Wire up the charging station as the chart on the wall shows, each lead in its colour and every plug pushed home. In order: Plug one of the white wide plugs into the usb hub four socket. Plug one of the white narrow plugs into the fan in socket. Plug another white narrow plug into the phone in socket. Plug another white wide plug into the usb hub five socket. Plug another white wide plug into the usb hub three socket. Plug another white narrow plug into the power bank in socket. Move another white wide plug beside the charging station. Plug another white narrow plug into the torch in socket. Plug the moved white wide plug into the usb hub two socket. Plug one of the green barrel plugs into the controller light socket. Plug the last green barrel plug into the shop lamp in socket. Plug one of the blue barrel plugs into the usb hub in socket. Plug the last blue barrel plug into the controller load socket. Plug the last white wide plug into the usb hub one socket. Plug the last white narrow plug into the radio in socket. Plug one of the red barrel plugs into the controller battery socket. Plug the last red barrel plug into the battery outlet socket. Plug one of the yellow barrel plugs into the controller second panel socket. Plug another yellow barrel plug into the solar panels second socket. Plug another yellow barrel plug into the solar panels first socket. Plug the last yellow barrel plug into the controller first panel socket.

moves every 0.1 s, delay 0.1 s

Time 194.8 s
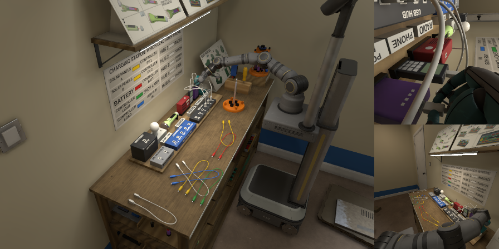C536 R513711662439574529453497412003t513528590i515549592m505538552e622658644

R501510503
hold
hold
hold
R501504502
R500502502
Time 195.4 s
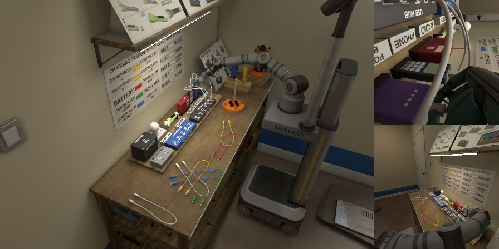C536 R513712662440574529453496412003t512528590i515549593m505538552e622659645

R500500501i506476480
R500498501
hold
R500497501
Rt505521486i505478482
